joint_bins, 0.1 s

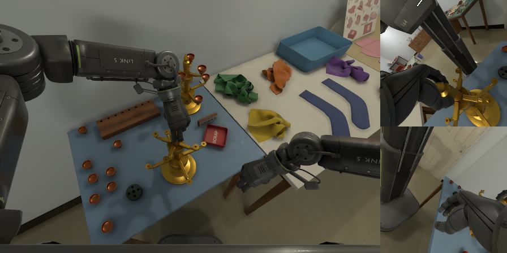R joints 78 71 -114 128 -81 42 116, 293 -182 182, 0 0 -100, -26 97 0, 20, tips 13 23 105, 20 56 105, 5 56 106, -8 34 55, -18 33 50. L joints 98 20 -118 86 -42 75 70, 429 47 268, 0 0 -100, 93 37 0, 27, tips 14 -18 104, 20 -58 105, 6 -58 105, -8 -35 47, -18 -35 42. Torso joints 870. Base. Head 0 54. Camera 127 -1 730, 58 0 -81, 0 -100 0

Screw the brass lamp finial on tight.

128 128 128 128 128 128 128 66 128 128 128 128 128 128 128 128 128 128 128 128 128 128 128 128 128 128 128 128 128 128 118 128 128 128 128 128 128 128 128 128 128 129 130 128 129 130 128 128 128 128 128 128
